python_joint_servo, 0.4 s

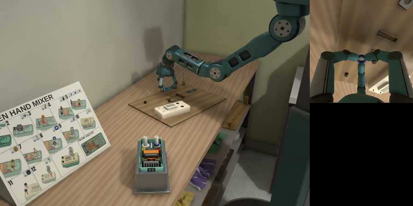R joints -18 42 64 -13 -67 -161, 642 157 53, 0 0 -100, -100 0 0, 18, tips 0 -17 136, 16 9 136, -15 9 136. Torso joints 665. Base. Camera -552 998 702, 75 -49 -45, -55 -84 -1
arm.servo_j([-0.310, 0.728, 1.113, -0.219, -1.174, -2.813])
arm.gripper.move(0.018)
arm.move_thumb(0.000, -0.017, 0.136)
arm.move_index(0.016, 0.009, 0.136)
arm.move_middle(-0.015, 0.009, 0.136)
torso.move(0.665)
base.move(0.000, 0.000, 0.000)

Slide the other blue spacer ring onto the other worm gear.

arm.servo_j([-0.439, 0.654, 1.372, -0.213, -1.354, -2.843])
arm.gripper.move(0.003)
arm.move_thumb(0.000, -0.014, 0.135)
arm.move_index(0.012, 0.006, 0.134)
arm.move_middle(-0.012, 0.006, 0.134)
